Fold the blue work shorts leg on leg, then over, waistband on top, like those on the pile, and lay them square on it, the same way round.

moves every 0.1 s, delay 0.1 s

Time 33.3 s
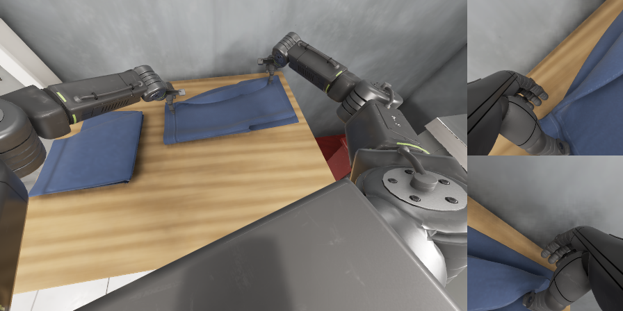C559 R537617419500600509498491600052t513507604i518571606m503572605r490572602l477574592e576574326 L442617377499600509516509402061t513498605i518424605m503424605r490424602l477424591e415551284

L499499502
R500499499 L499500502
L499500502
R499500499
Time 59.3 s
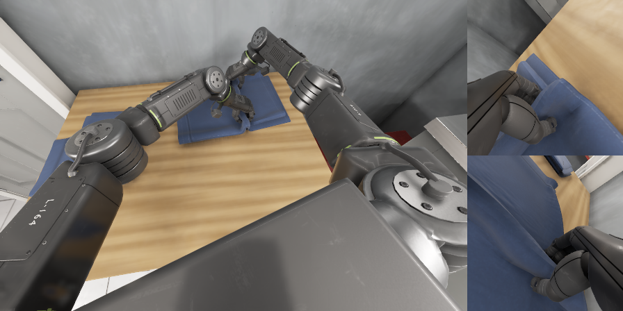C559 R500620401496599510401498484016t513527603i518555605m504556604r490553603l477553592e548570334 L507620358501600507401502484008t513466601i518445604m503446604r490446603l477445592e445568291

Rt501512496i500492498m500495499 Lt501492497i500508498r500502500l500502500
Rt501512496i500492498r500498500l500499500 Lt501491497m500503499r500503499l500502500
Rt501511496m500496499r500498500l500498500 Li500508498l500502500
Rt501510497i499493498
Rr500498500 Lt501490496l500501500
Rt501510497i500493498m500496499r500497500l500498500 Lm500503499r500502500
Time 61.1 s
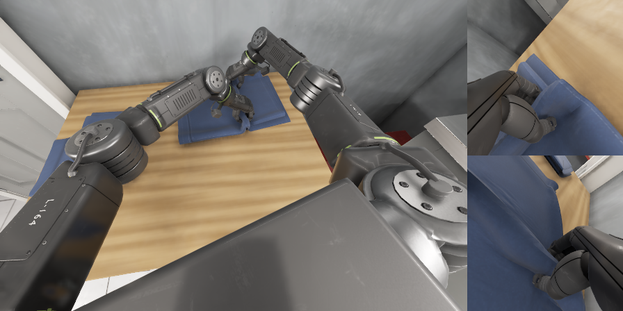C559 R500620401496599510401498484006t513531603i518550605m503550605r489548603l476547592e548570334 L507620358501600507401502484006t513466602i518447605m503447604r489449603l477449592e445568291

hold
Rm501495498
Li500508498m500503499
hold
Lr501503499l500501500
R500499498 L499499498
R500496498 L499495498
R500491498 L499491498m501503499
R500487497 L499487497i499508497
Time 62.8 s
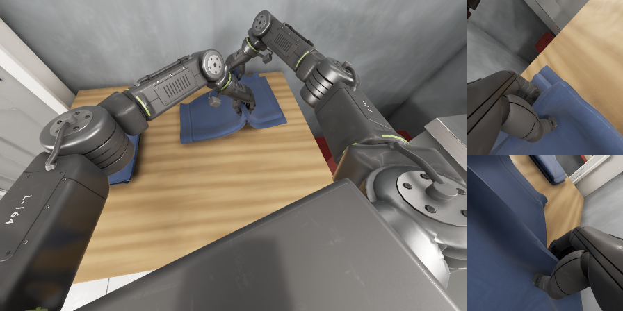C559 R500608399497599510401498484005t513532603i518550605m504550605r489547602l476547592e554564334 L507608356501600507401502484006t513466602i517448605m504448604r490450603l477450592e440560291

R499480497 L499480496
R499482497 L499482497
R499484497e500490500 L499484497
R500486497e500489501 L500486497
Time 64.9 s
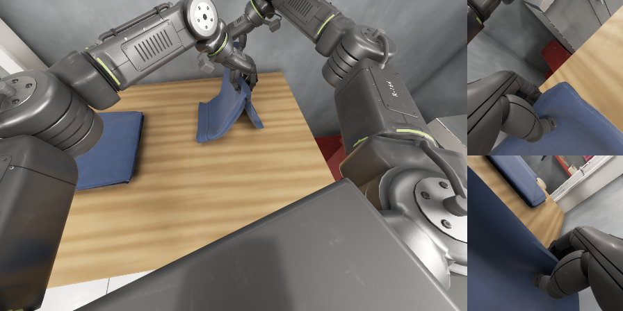C559 R498582396488599509402489484005t513532603i518550605m504550605r489547603l476547592e560551334 L505582353501600507401502484006t513466603i517448605m504448604r490450603l477450592e435545291

R494472489499500505500 L493472490e493484497
R492473488500500505500 L491473488e491485497
R491473487500500504500 L490473487500500501500e490482495
R489474486500500504500 L489474485e489479494
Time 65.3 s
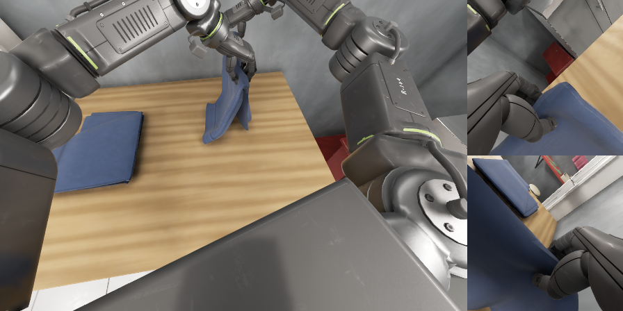C559 R496573393483598508403484484005t513532603i518550605m504550605r489547603l476547592e562548333 L502572350500600507401502484006t513466603i517448605m504448604r490450603l477450592e432539289

R488475484499500504500 L487476484499500502500e488478492
R486477482499500504500 L486477482499500502500
R485478481499500504500 L485478481499500502500
R484480480499500504500 L484480480500500502500
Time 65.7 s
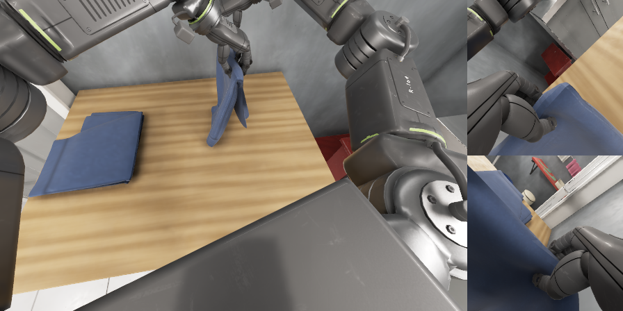C559 R491565388478597507403480485005t513532603i518550605m504550605r489547603l476547592e564546333 L498565345498600507401499484006t513466603i517448605m504448604r490450603l477450592e426532286

R484481480499500504500 L483481480500501502500
R483482480500500504500 L483482479
R483483479500499504500 L482483479499500502500
R483484479500499504500 L482484479499500502500
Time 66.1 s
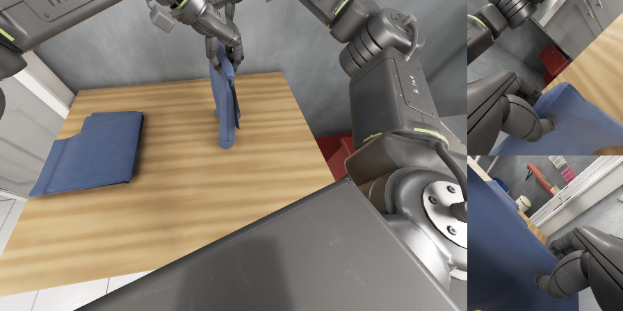C559 R486560383475597507404476485005t513532603i518550605m504550605r489547603l476547592e565545332 L493560339496600507401498484006t513467603i517448605m504448604r490450602l477450592e421529283

R483485480499500504500 L483485480499500502500
R483486481499500504500 L484486481e485490488
R484487481499500504500e499496500 L484488481499500502500
R485488482e500495499 L485488482
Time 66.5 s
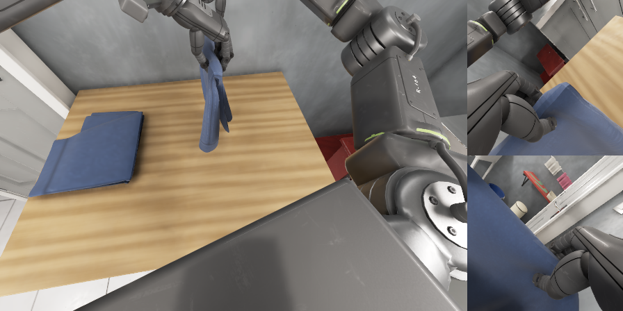C559 R480555376470595506405471485005t513532603i518550605m504550605r489547603l476547592e566544332 L487555333494600506401495484006t513467603i517448605m504448604r490450602l477450592e414525278

R487489483500500503500 L486489483
R488491485500500503500 L487490485500500501500
R489492486 L489492487500500501500
L492494490
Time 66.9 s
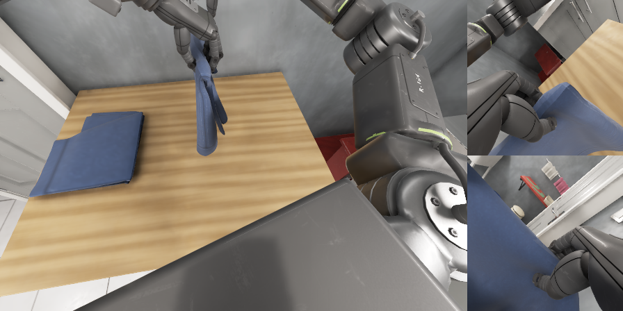C559 R476553371467594506406469485005t513532603i518550605m504550605r489547603l476547592e567544332 L483552328493600506401494484006t513467603i517448605m504448604r490450602l477450592e411523276

R496496494 L496497494
hold
R499499498500500501500
hold
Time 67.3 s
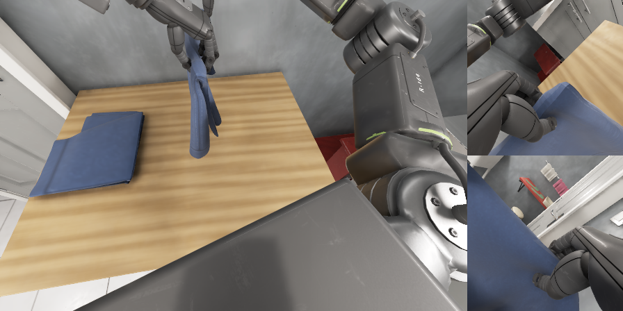C559 R475552370467594505407468485005t513532602i518550605m504550605r489547603l476547592e566544332 L482551327492600506401493484006t513467603i517448605m504448604r490450602l477450592e409523274

R500499498
hold
hold
hold
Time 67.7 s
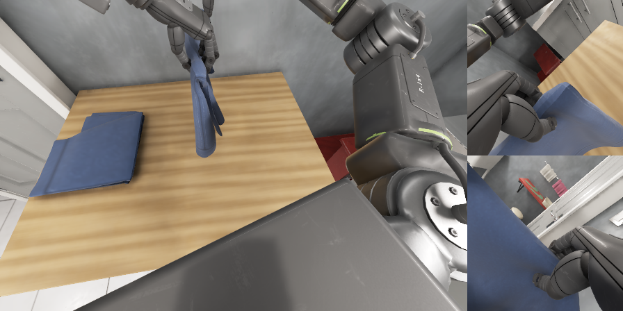C559 R475552370466594505407467485005t513532602i518550605m504550605r489547603l476547592e567544332 L482551327492600506401493484006t513467603i517448605m504448604r490450602l477450592e409523274

hold
hold
hold
hold
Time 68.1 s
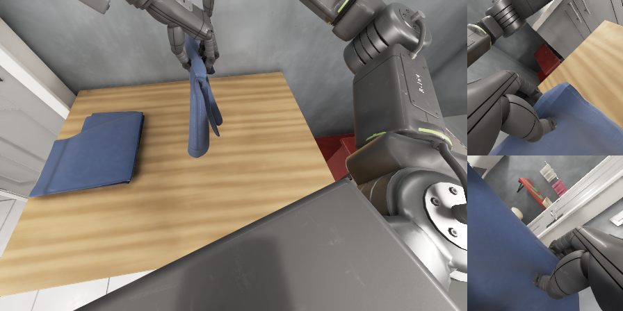C559 R475552370466594505407467485005t513532602i518550605m504550605r489547603l476547592e567544332 L482551327492600506401493484006t513467603i517448605m504448604r490450602l477450592e409523274

hold
hold
hold
hold
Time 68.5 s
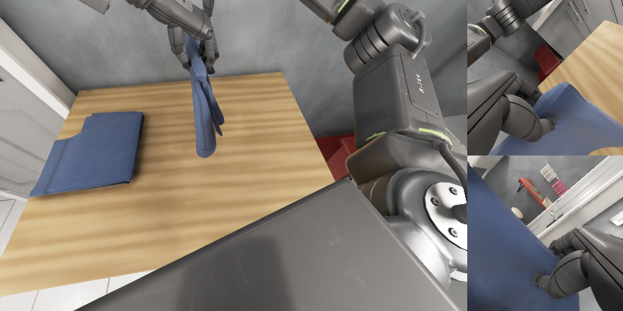C559 R475552370466594505407467485005t513532602i518550605m504550605r489547603l476547592e567544332 L482551327492600506401493484006t513467603i517448605m504448604r490450602l477450592e409523274

hold
hold
hold
hold
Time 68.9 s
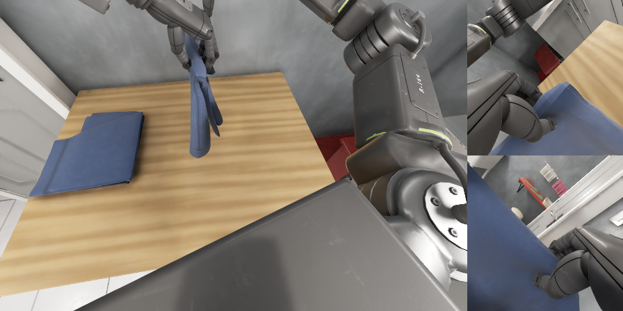C559 R475552370466594505407467485005t513532602i518550605m504550605r489547603l476547592e567544332 L482551327492600506401493484006t513467603i517448605m504448604r490450602l477450592e409523274

hold
hold
hold
hold
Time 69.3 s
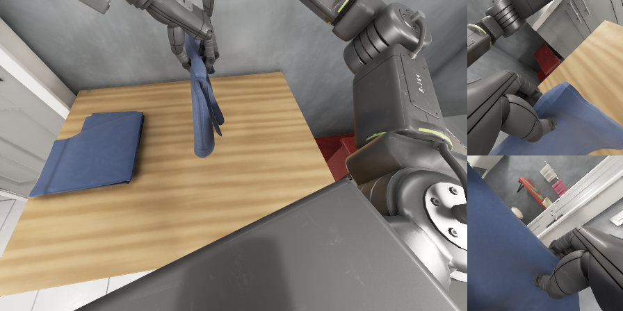C559 R475552370466594505407467485005t513532602i518550605m504550605r489547603l476547592e567544332 L482551327492600506401493484006t513467603i517448605m504448604r490450602l477450592e409523274

hold
hold
hold
hold
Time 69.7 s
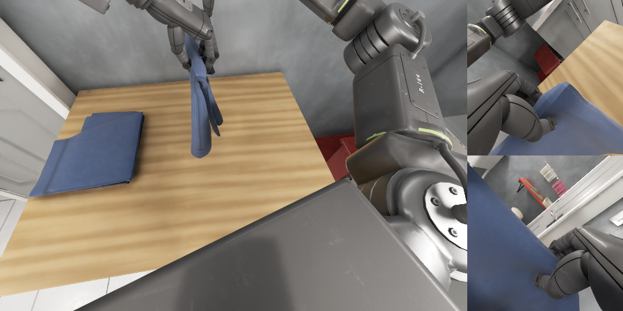C559 R475552370466594505407467485005t513532602i518550605m504550605r489547603l476547592e567544332 L482551327492600506401493484006t513467603i517448605m504448604r490450602l477450592e409523274

hold
hold
hold
hold
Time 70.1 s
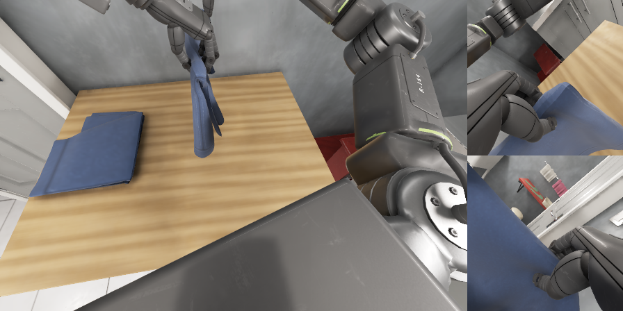C559 R475552370466594505407467485005t513532602i518550605m504550605r489547603l476547592e567544332 L482551327492600506401493484006t513467603i517448605m504448604r490450602l477450592e409523274

hold
hold
hold
hold
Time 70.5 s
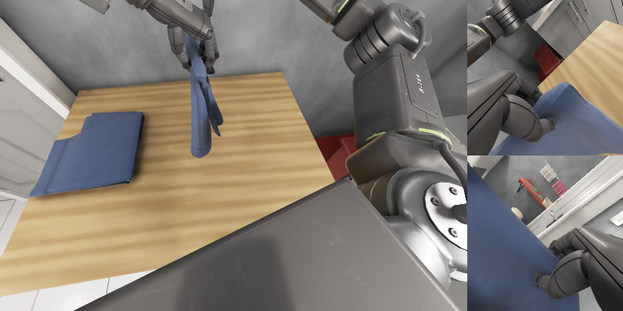C559 R475552370466594505407467485005t513532602i518550605m504550605r489547603l476547592e567544332 L482551327492600506401493484006t513467603i517448605m504448604r490450602l477450592e409523274

hold
hold
hold
hold
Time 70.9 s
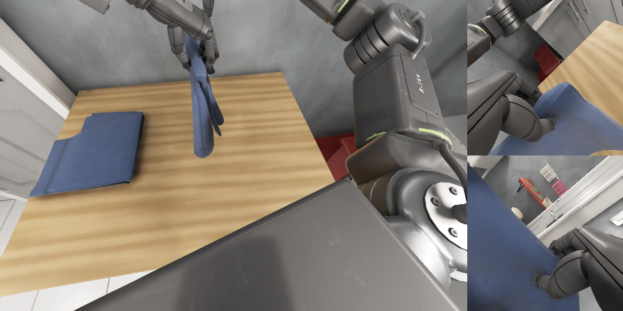C559 R475552370466594505407467485005t513532602i518550605m504550605r489547603l476547592e567544332 L482551327492600506401493484006t513467603i517448605m504448604r490450602l477450592e409523274

hold
hold
hold
hold
hold
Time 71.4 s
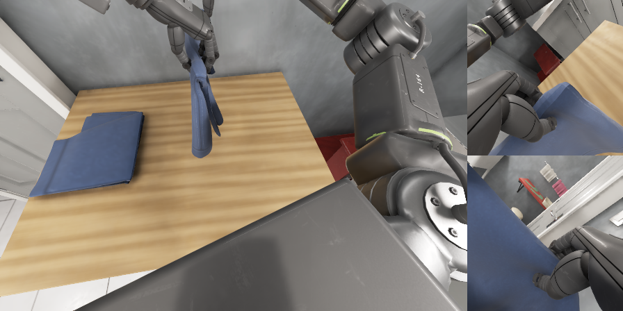C559 R475552370466594505407467485005t513532602i518550605m504550605r489547603l476547592e567544332 L482551327492600506401493484006t513467603i517448605m504448604r490450602l477450592e409523274

hold
hold
hold
hold
hold
